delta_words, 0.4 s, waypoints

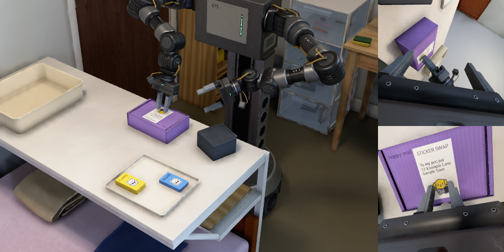R -110 1221 1866, -16 97 -20, -78 0 62, 29. L 61 1143 1795, -92 34 -21, -26 -91 -33, 110. Base. Camera 2124, 0 58 82, 100 0 0

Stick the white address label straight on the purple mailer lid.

R right 2 down 8 away 2 tipaway 0 L left 1 down 1 B500500500
